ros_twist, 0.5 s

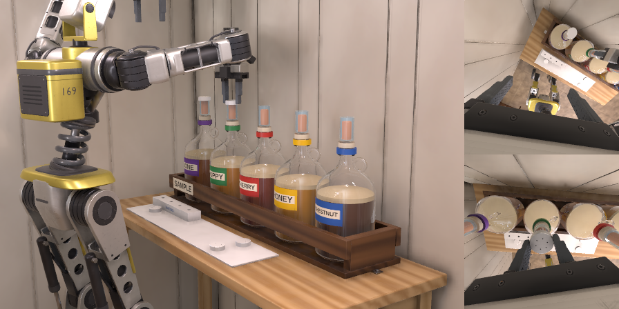R 524 -158 395, 1 0 -100, 0 -100 0, 44. L 425 123 671, 0 0 -100, 0 -100 0, 110. Base. Camera -1051 -1481 589, 75 63 -18, 64 -77 -1

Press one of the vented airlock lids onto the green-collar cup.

right_twist: {linear: {x: 0.000, y: 0.000, z: 0.030}, angular: {x: 0.00, y: -0.01, z: 0.00}}
right_gripper: {position: 0.057}
left_twist: {linear: {x: 0.000, y: 0.000, z: 0.000}, angular: {x: 0.00, y: 0.00, z: 0.00}}
left_gripper: {position: 0.110}
cmd_vel: {linear: {x: 0.000, y: 0.000}, angular: {z: 0.000}}
